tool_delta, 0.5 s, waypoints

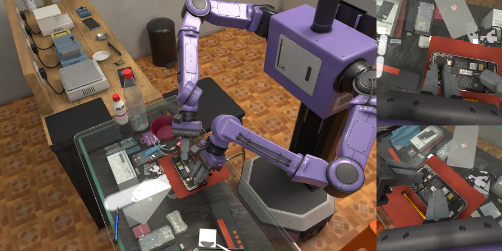R -65 847 676, -12 74 -66, -98 0 17, 0. L -24 861 598, -45 87 -22, -42 0 91, 13. Camera 1693, -5 72 70, 100 6 0

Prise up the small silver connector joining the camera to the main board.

R500500500500500500501 L493500509500500500500
